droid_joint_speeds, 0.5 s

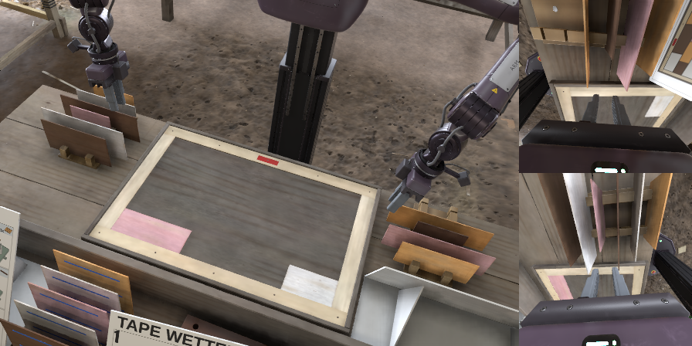R joints 105 89 -125 111 -62 1 20, 378 -390 148, 9 18 -98, -100 1 -9, 24. L joints 33 83 -60 110 -54 -2 19, 384 341 102, 12 -26 -96, 99 0 13, 24. Torso joints 859. Base. Camera 1226 204 979, -67 -16 -73, -32 94 9

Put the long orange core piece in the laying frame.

[0.00, 0.00, 0.00, 0.00, 0.00, 0.00, 0.00, 0.78, -0.05, 0.11, -0.01, -0.54, -0.19, 0.42, -0.47, 0.78, 0.000, 0.000, 0.000, 0.000]
